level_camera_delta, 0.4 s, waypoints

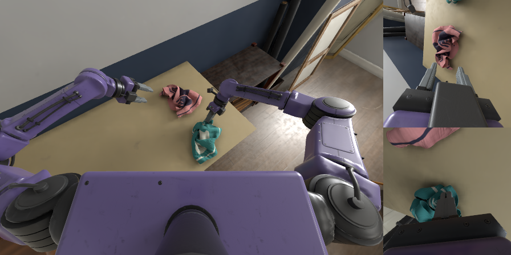R 96 640 338, -33 91 -27, 70 42 58, 2. L -207 472 376, 51 76 40, -59 64 -49, 50. Base. Head 0 66. Camera 1480, 0 91 41, 100 0 0

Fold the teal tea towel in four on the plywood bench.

R490451481495507506498 L500500500 B500500500
